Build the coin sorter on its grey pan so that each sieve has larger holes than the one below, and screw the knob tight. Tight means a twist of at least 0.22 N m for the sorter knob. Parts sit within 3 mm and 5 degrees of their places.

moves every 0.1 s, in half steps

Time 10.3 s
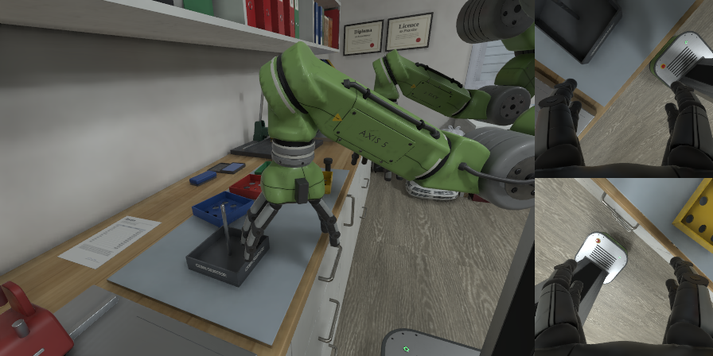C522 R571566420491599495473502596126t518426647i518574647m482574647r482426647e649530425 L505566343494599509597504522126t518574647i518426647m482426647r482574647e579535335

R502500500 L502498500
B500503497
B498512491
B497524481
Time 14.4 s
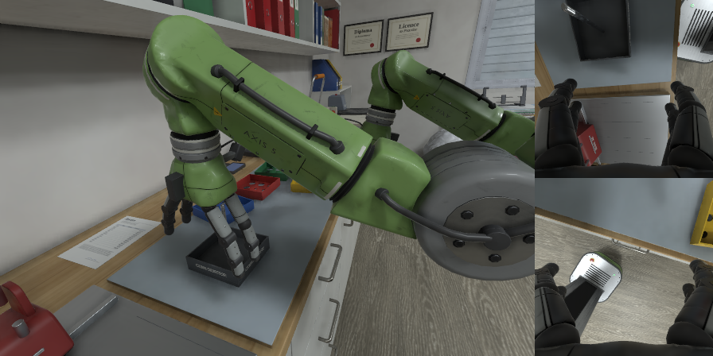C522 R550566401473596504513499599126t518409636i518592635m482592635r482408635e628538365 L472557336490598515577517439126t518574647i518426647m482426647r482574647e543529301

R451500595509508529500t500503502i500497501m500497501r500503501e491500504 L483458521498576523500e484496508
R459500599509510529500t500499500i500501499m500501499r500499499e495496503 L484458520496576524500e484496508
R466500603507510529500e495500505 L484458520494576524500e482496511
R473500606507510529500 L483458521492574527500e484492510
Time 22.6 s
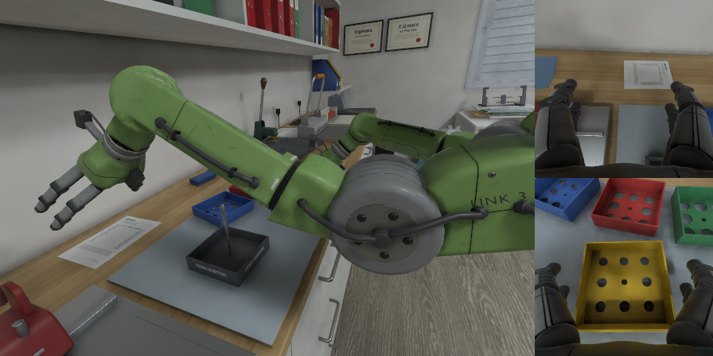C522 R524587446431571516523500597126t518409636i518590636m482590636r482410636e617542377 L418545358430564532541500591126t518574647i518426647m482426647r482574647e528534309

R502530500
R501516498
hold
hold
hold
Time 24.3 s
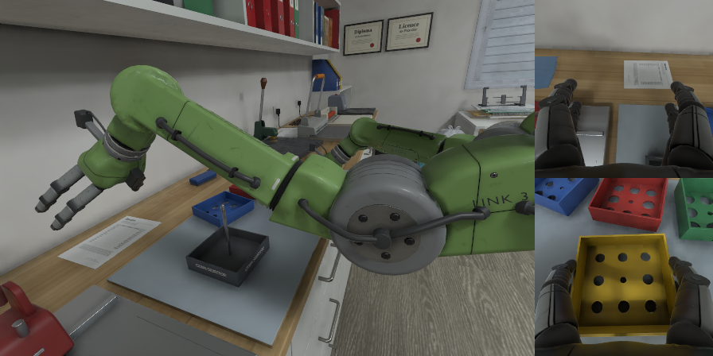C522 R524589445432571516523500597126t518428646i518569647m482574642r482423641e617543377 L418545358430564532541500591126t518574647i518426647m482426647r482574647e528534309

R493444489t500529505i500450502m500473507r500535509
R484420477500502502500i500449502r500533509
R474414461500504502500t500529505
R463422443500506500500
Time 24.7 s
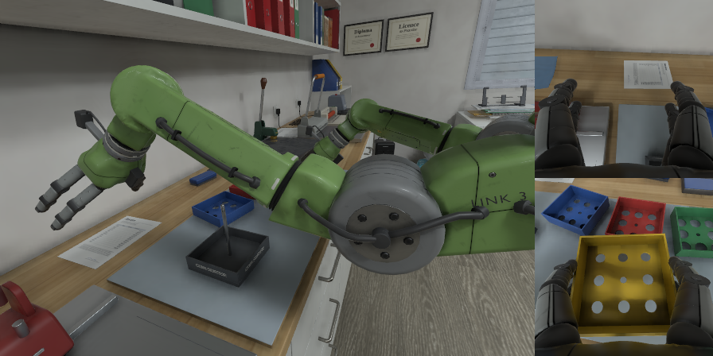C522 R520573440431570518525500597126t518428647i518570647m482574642r482423641e618539375 L418545358430564532541500591126t518574647i518426647m482426647r482574647e528534309

R456436433500506500500
R451444426500506500500t500530504m500475507
R450448424500508500500
R448448424500508500500
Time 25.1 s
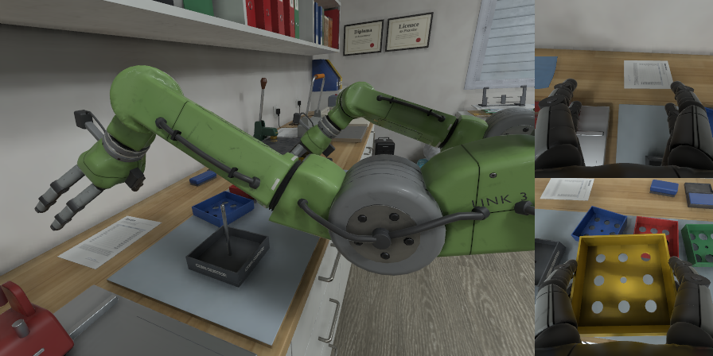C522 R509562424433571522531499595126t518428646i518570647m482574642r482423641e617536372 L418545358430564532541500591126t518574647i518426647m482426647r482574647e528534309

R448454422498506500500
R447460418498506500500t501531505m500476507r500532509
R446468417500506500500
R446474415500506500500
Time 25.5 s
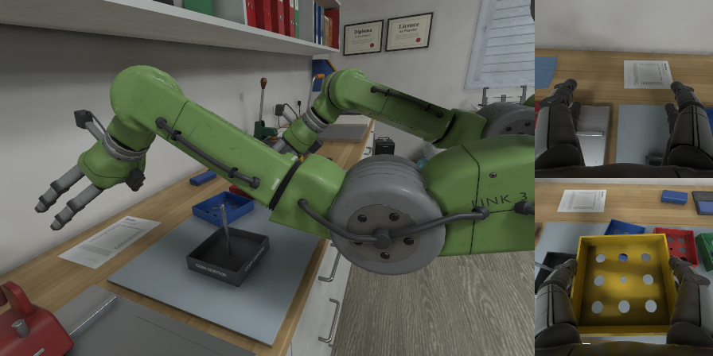C522 R498554407434571526536499593126t519428646i518570647m482574642r482423641e611533371 L418545358430564532541500591126t518574647i518426647m482426647r482574647e528534309

R444480415498506500500
R444486415499506502500
R443494413500506502500m500477507
R443500413500506500500
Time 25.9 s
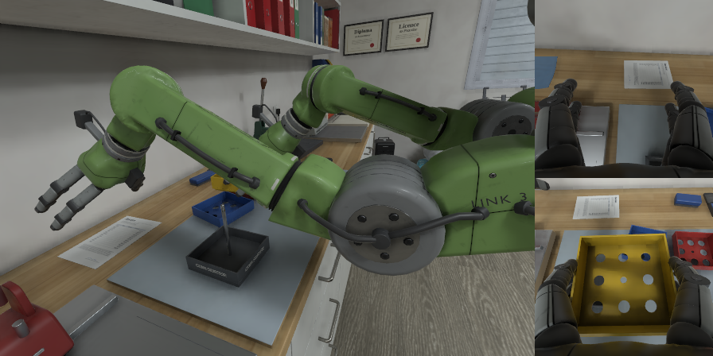C522 R485552389436571529541500591126t519428646i518570647m482575642r482423641e601530368 L418545358430564532541500591126t518574647i518426647m482426647r482574647e528534309

R446502415500508500500
R446504415499506502500
R452504425499504502500t500532504i500448502m500478506r500531508
R465502443500504502500
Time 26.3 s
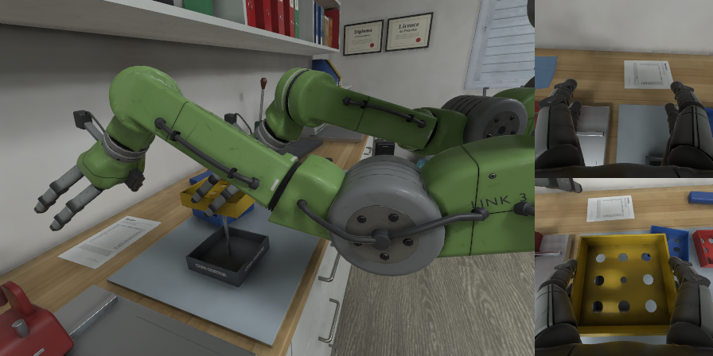C522 R474554372437571532545500589125t518428646i518570647m482575642r482423641e590527362 L418545357430564532541500591126t518574647i518426647m482426647r482574647e528534309

R481500464
R494500485
hold
Rt500531505m500479507r500529508
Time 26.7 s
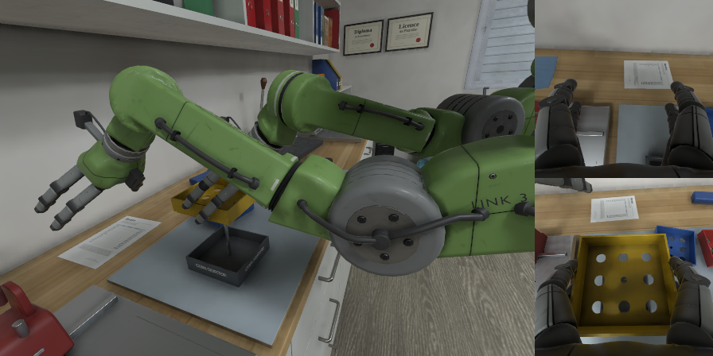C522 R472554369437570533546500589125t518429646i518570647m482575642r482424641e586526360 L418545358430564532541500591126t518574647i518426647m482426647r482574647e528534309

hold
Rm500481507r500527508
hold
R504498501500502500500t500533505i500447502m500479507r500528508
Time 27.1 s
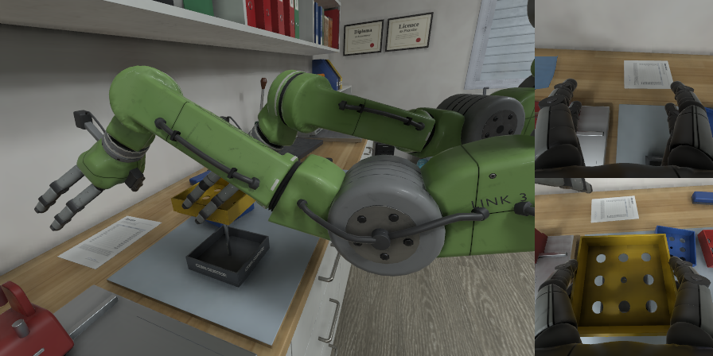C522 R472554369437570533546500589126t518429647i518570647m482577642r482424642e586526360 L418545357430564532541499591126t518574647i518426647m482426647r482574647e528534309

hold
hold
hold
R502504501498500499500t500534505i500446502
R502510501
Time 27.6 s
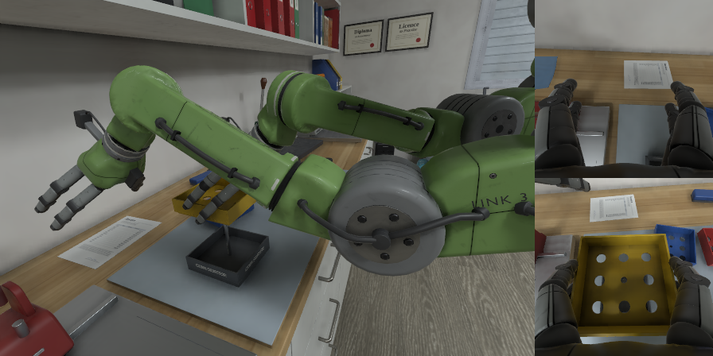C522 R472555369438571532547500588125t518429647i518570647m482577642r482424642e586526360 L418545358430564532541500591126t518574647i518426647m482426647r482574647e528534309

R502516501
R504524501i500445502m500479507r500527508
R504536501
R504548501
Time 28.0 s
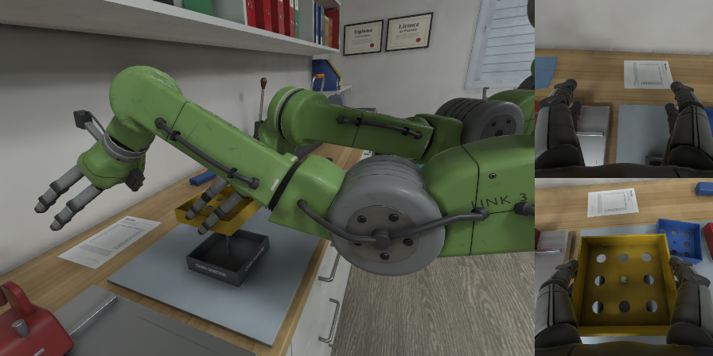C522 R472562369438571532547501588126t518429647i518570647m482577642r482424642e587528360 L418545358430564532541500591126t518574647i518426647m482426647r482574647e528534309

R504560499t501534504m500480506
R504568499
R504564499
R504556499
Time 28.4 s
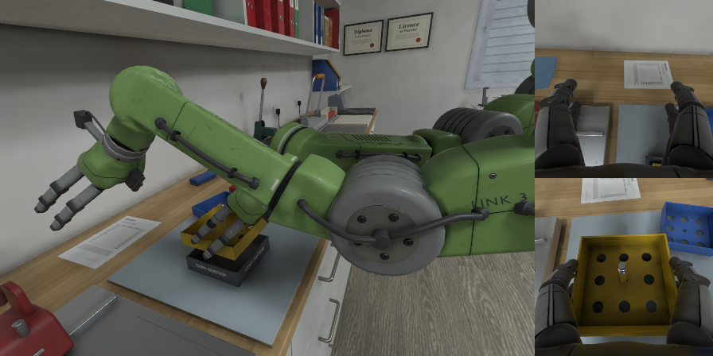C522 R472575369438571533547500588125t519429647i518571647m482576641r482424642e588532360 L418545358430564532541500591126t518574647i518426647m482426647r482574647e528534309

R504540499
R502526500t500535504i500444501m500481506r500526507
R502516501
R504514501
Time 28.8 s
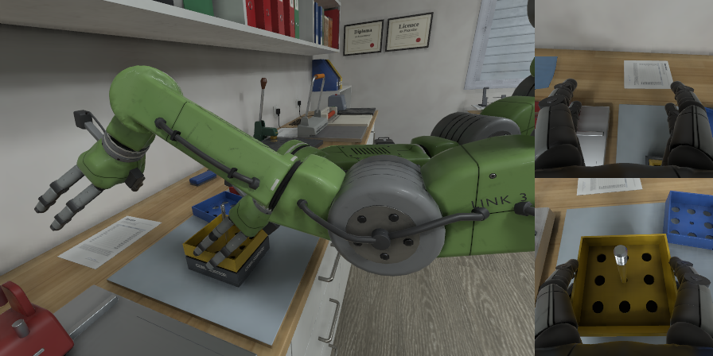C522 R472581369438571532547500588125t518429647i518571647m482576641r482425642e588534360 L418545358430564532541500591126t518574647i518426647m482426647r482574647e528534309

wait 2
Rt501534504i500443501r500524507
hold
R502500500t500525505i500457504m500486505r500518506
Rt500508502i500486504m500495502r500506503
Rt500499500i500501500m500501500r500500501
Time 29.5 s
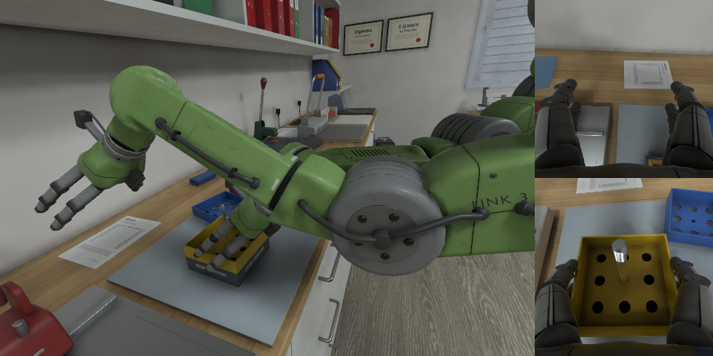C522 R472582369438571532547501588126t518428647i518572647m482577641r482423641e588534361 L418545358430564532541500591126t518574647i518426647m482426647r482574647e528534309

Rt500499500i500501500r500500501
Rt500499501i500501501m500501501r500500501
Rt500498500i500501500m500500501r500501501
Rt500495498i500504498m500503502r500498502
Rt500490495i500510494m500505500r500495500
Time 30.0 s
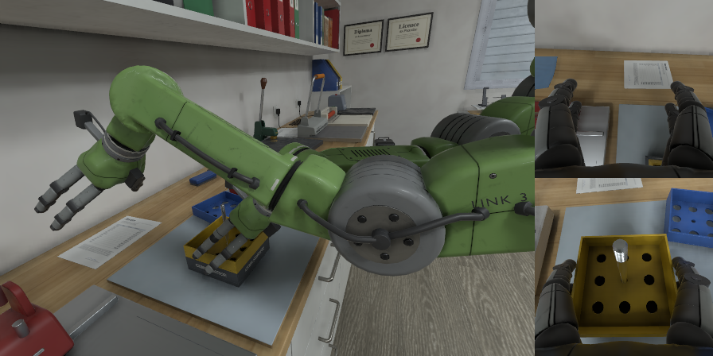C522 R472582369438571532547501588126t518424646i518576645m482586639r482416640e588534361 L418545358430564532541500591126t518574647i518426647m482426647r482574647e528534309

Rt500493496m500502502r500498501
Rt500497498i500505497m500496503r500503502
Ri500499501m500492505r500506504
R502502501t500501500m500490505r500508504
Ri500498501m500489506r500509505
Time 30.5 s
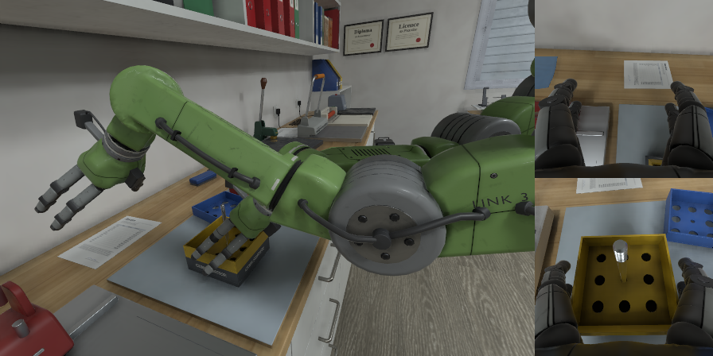C522 R472582369438571532547500588126t518419643i518582643m482587640r482413640e588534360 L418545357430564532541500591126t518574647i518426647m482426647r482574647e528534309

R502498501t500497498i500502498m500492504r500507503
R501482504500500500500t500491494i500508494m500499500r500500499 L502498500
R500462508t500490492i500510492m500502496r500496496 L501498498
R496438526500502502500t500493494i500508494m500505495r500494495
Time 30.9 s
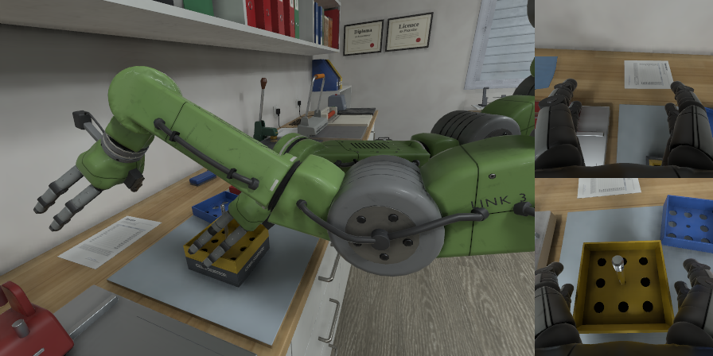C522 R472577371438572532547500588126t518410636i518588637m482585639r482413639e588533361 L418545357430564532541500591126t518574647i518426647m482426647r482574647e528534309

R493426547500506502500m500507495r500494496 L504496499498498500500
R491436570500510502500
R487456588502512500500m500503498 L502498501500500500500
R485476598502512501500r500499499
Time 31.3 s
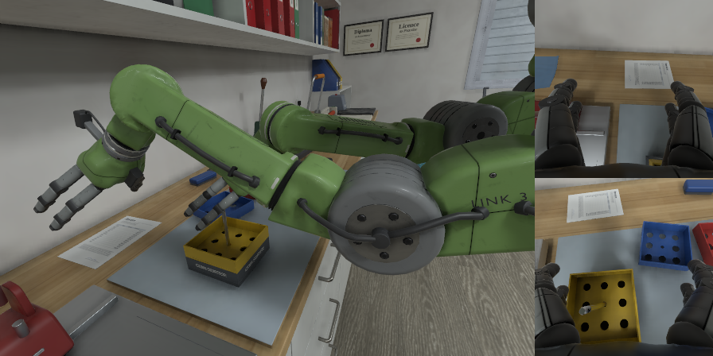C522 R469565387440571537553500585126t518408634i518591635m482591635r482409636e584529364 L418545357430564531540500592126t518574647i518426647m482426647r482574647e528534309

R483488599502512501500
R485506598502512501500 L504498499
R485518597503514503500
R486530594503512503500
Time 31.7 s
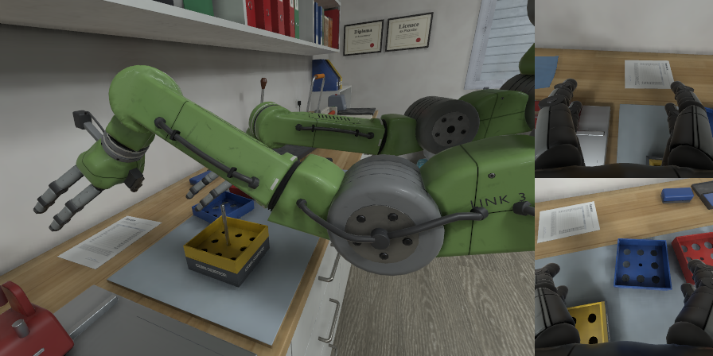C522 R465568408443570544560500580126t518408634i518591635m482591635r482408635e578527371 L418545357430564531540500591126t518574647i518426647m482426647r482574647e528534309

R487534588503512503500
R491530570503510503500
R496520549503506503500
R500510525
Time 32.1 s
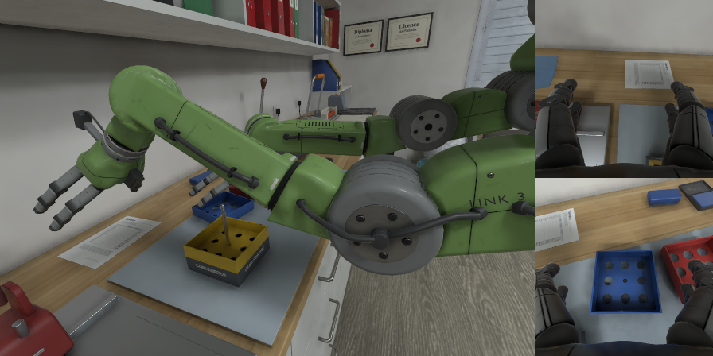C522 R462573421445568548565499576126t518408634i518591635m482591635r482408635e573527376 L418546357430564531540500591126t518574647i518426647m482426647r482574647e528534309

hold
hold
hold
hold
hold
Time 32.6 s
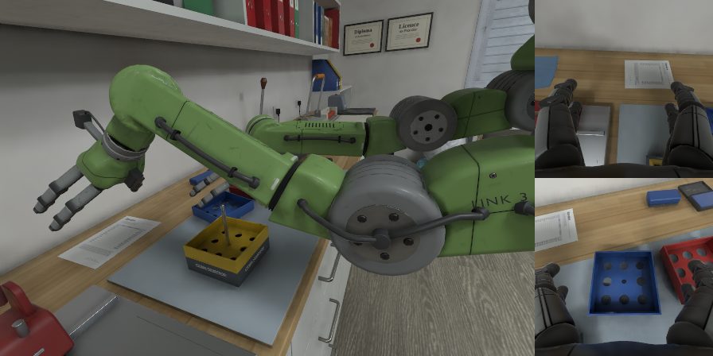C522 R462574421444568548565499576126t518408634i518591635m482591635r482408635e573527377 L418545357430564531540500591126t518574647i518426647m482426647r482574647e528534309

L502498501
L505496503
L504496501
hold
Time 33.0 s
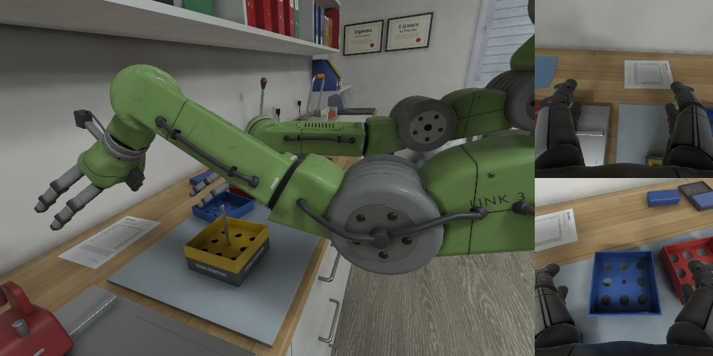C522 R462574421444568548565499576126t518408634i518591635m482591635r482408635e573527377 L418545357430564531540500591126t518574647i518426647m482426647r482574647e528534309

hold
hold
R499512504 L502498501
R494526508 L500498502
R492538510499502502500
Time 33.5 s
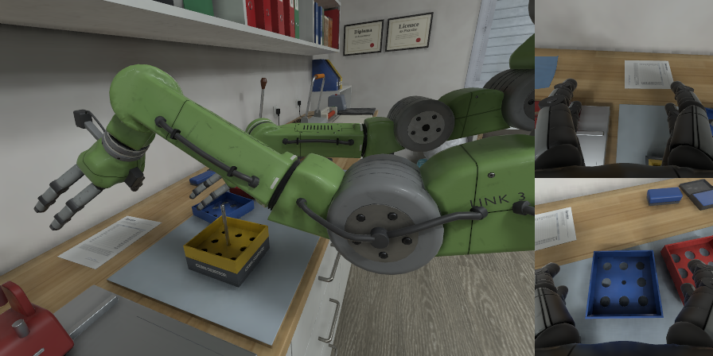C522 R461576422444568548565499576126t518408634i518591635m482591635r482408635e572527377 L418545358430564531540500591126t518574647i518426647m482426647r482574647e528534309

R492544508
R497544505
R500540502
R504536499
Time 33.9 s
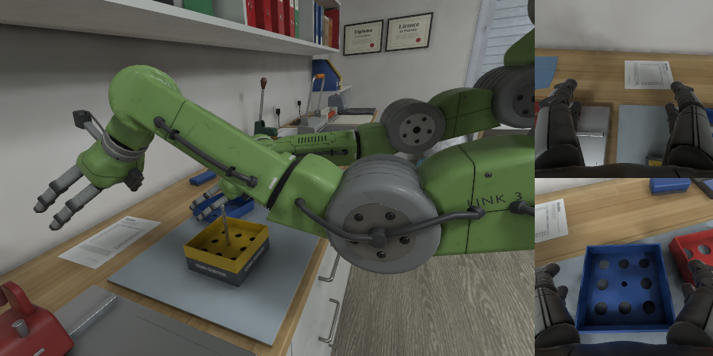C522 R460586424444568548566500575126t518408634i518591635m482591635r482408635e569528378 L418545358430564531540500591126t518574647i518426647m482426647r482574647e527534309

R504530499
R504516499
hold
hold
hold
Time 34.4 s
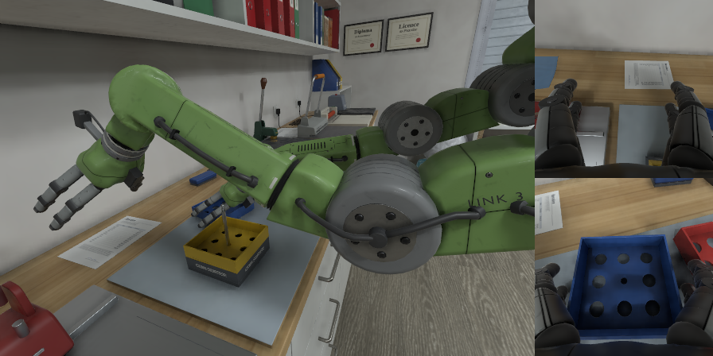C522 R460590423444568548566500575126t518408634i518591635m482591635r482408635e569529378 L418545358430564531540500591126t518574647i518426647m482426647r482574647e527534309

hold
hold
L504498499
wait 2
Rt500501501i500498502m500498502r500503502
Rt500507506i500492506m500492506r500509506
Rt500510508i500489508m500489508r500512508
Rt500511508i500488508m500501500r500502502
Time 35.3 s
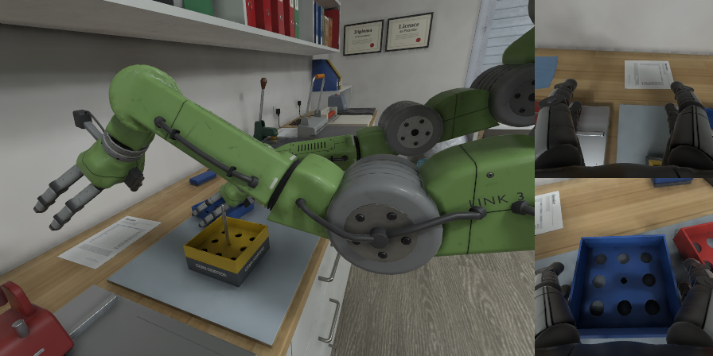C522 R460590423444568548566501575126t518414639i518585640m482588638r482413638e569529378 L418545357430564531540500591126t518574647i518426647m482426647r482574647e528534309

Rt500512507i500488507m500502498r500497498
Rt500510505i500488505
Rt500508503i500488503
Rt500506501i500493501
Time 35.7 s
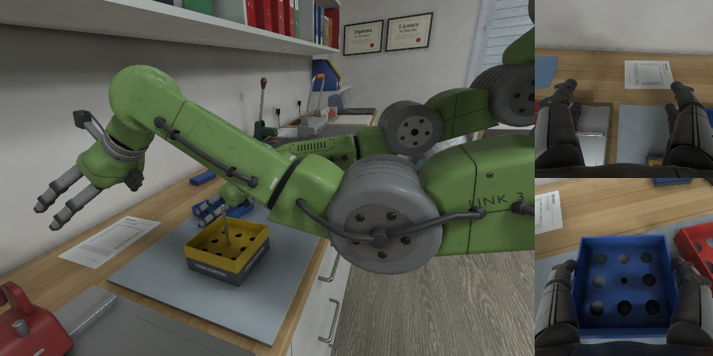C522 R460590424444568548566501575126t518426646i518573646m482590636r482410636e569529378 L418545358430564531540500591126t518574647i518426647m482426647r482574647e528534309

Rt500501499i500492502m500494503r500508504
Rt500509503i500474506m500478510r500525511
Rt500522505i500455506m500462513r500541513
Rt500528505i500449503m500461510r500542511
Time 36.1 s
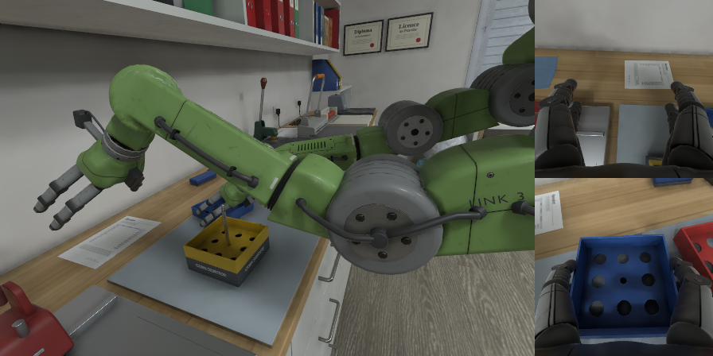C522 R460590423444568548566501575126t518427646i518570647m482580641r482418640e569529378 L418545357430564531540500591126t518574647i518426647m482426647r482574647e528534309

R502498500t500529505i500449503m500468509r500537510
R502480500i500448502m500472508r500532509 L502498501
R503454497t500529505m500475508
R504420491500498502500r500530509
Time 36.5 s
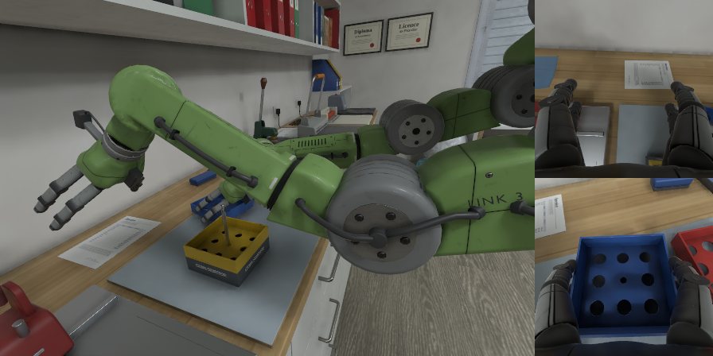C522 R460586423444568548566500576126t518428646i518569647m482576641r482422641e570529378 L418545358430564531540500591126t518574647i518426647m482426647r482574647e527534309

R507400480500496500500
R511392468500494500500
R513394460500492500500t500530504m500476507
R515404445500490500500
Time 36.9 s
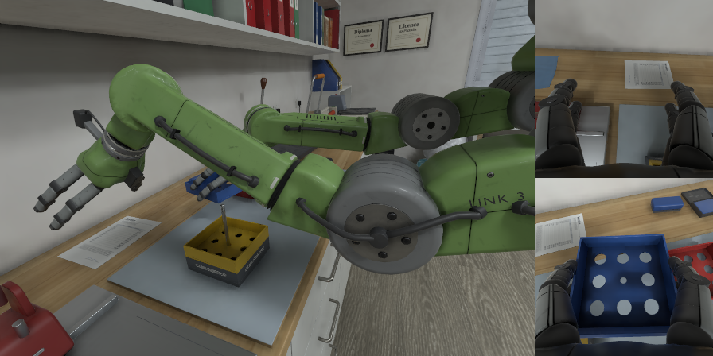C522 R462565417442568545562501578126t518428646i518569647m482576641r482423641e574525375 L418545357430564531540500591126t518574647i518426647m482426647r482574647e528534309

R516416430500488498500
R520440415500488498500t501531505m500477507r500529508
R523462403500490500500
R525486395500490500500
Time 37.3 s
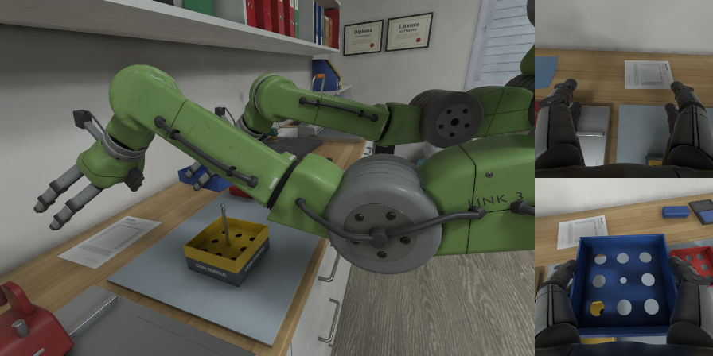C522 R465552400439568540555500583126t518428646i518569647m482576641r482423641e580524369 L418545358430564531540500591126t518574647i518426647m482426647r482574647e527534309

R527498392500490500500t500532505i500447502m500478507r500527508
R527506392500490500500
R526508397500490500500
R520508415498492500500m500479507
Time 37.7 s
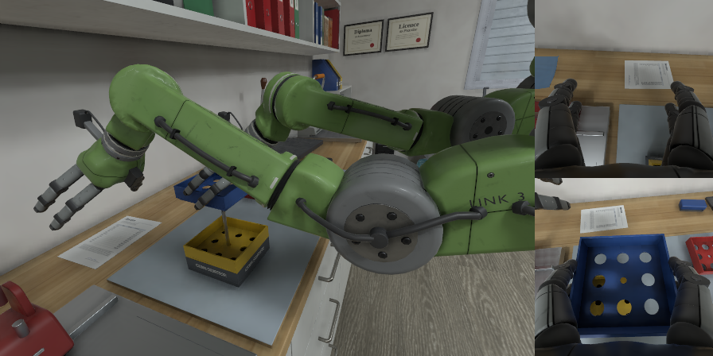C522 R470553377436568536549500587126t518428646i518569647m482576641r482423641e586527362 L418545358430564531540500591126t518574647i518426647m482426647r482574647e527534309

R516504438498494500500
R508502467
Rt500533505i500446502m500480507r500526508
hold
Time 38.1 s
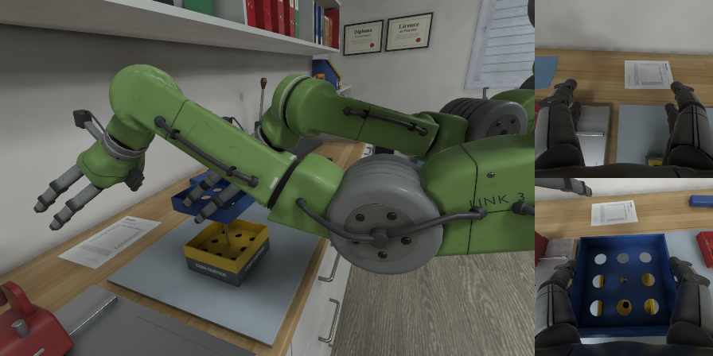C522 R472554369435568534547501588126t518428646i518569647m482576641r482423641e588528360 L418545358430564531540500591126t518574647i518426647m482426647r482574647e527534309

R504498501
R504498501
R504504501500500498500i500445501m500481506r500525508
R505510503
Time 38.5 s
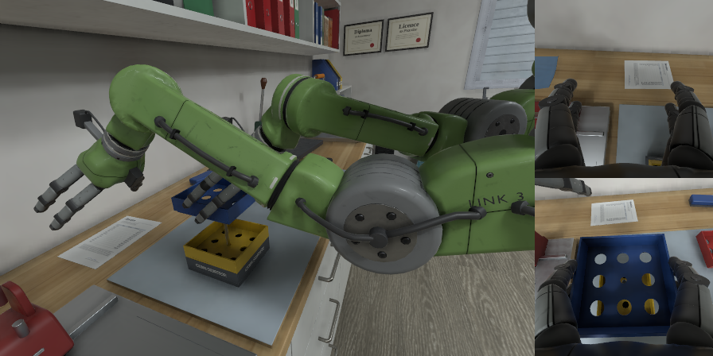C522 R472554369435568534547501588126t518428646i518570647m482577641r482423641e588528360 L418545358430564531540500591126t518574647i518426647m482426647r482574647e527534309

R505516503
R504524501t501534505r500524508
R502536500
R502546500
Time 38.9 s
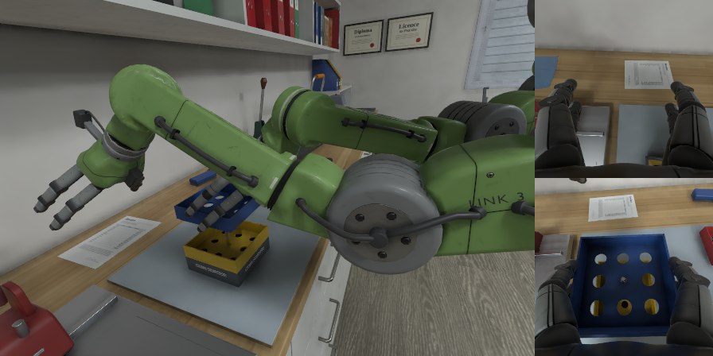C522 R472560370436569534547500588125t518428646i518570647m482577641r482423641e588529360 L418545358430564531540500591126t518574647i518426647m482426647r482574647e527534309

R504556501i500444501m500483506
R504558501
R504546501
R502530500
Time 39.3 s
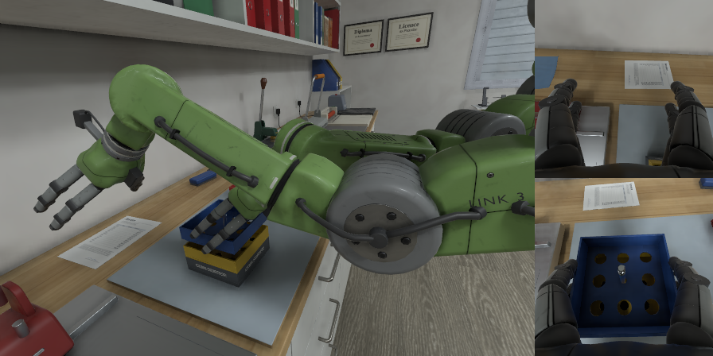C522 R472572370436569534547500588125t518428646i518570647m482577641r482423641e589533360 L418545358430564531540500591126t518574647i518426647m482426647r482574647e527534309

R502520500t500535505i500443501m500484506r500523508
R504516499
R504508499
hold
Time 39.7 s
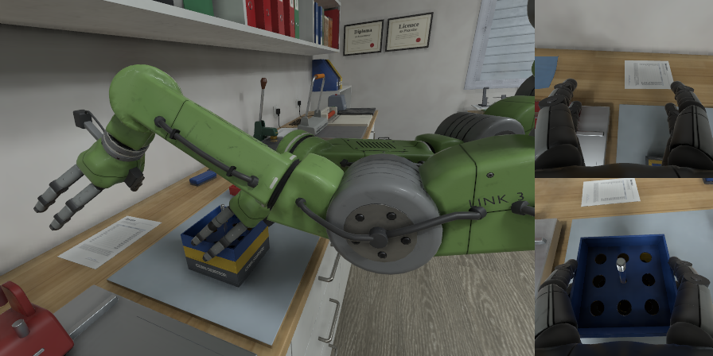C522 R472575370435569534547501588125t518428646i518570647m482577641r482422641e589534360 L418545358430564531540500591126t518574647i518426647m482426647r482574647e527534309

hold
Rt500526506i500456504m500488505r500517506
Rt500509503i500485504m500496502r500506503
R504502501500500500500t500499500i500501500m500500501r500499500
Ri500501500m500501500
Rt500499500i500501501r500500501
Rt500499500i500501500m500500501r500500501
Rt500495498i500505498m500503502r500498502
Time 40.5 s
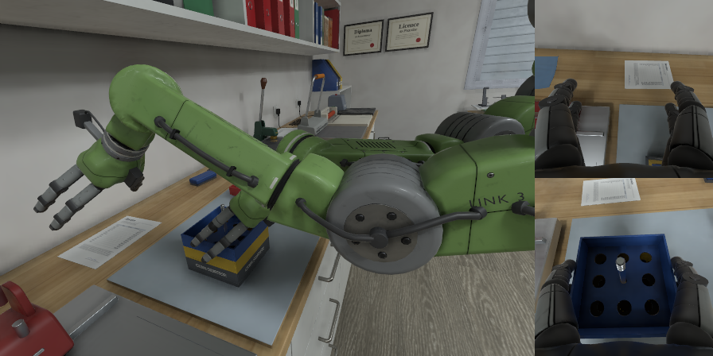C522 R472575370436569533547501588126t518425646i518573647m482583639r482416639e589534361 L418545358430564531540500591126t518574647i518426647m482426647r482574647e527534309

Rt500490494i500511493m500506500r500496500
Rt500493496i500510494m500501502r500500503
Rt500498499i500505497m500495504r500506505
Ri500500501m500491506r500509506
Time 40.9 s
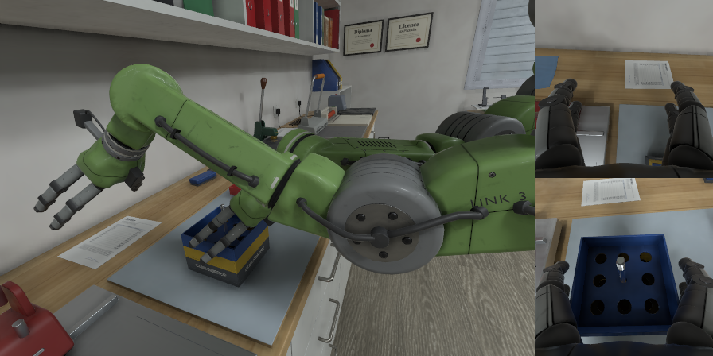C522 R473575369436569533547501588126t518417642i518583641m482590638r482410638e589534360 L418545357430564531540500591126t518574647i518426647m482426647r482574647e527534309

R500500502t500499499i500502499m500492505r500509505
R501482504t500497497i500503498m500492504r500508504 L504498499
R502460510m500492504r500509504 L506498499500502500500
R507434529m500493503
